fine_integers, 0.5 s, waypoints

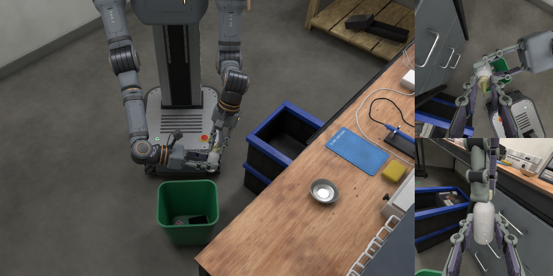R 589 142 688, 0 97 -24, 95 7 29, 33. L 570 159 745, 30 -23 -93, -34 -93 12, 22. Camera 1312 126 1730, -62 0 -79, 1 100 -1
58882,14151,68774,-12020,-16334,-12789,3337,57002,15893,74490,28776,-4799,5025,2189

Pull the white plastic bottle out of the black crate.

58865,14110,68748,-12008,-16321,-12799,2759,56984,15903,74551,28769,-4797,5013,3604
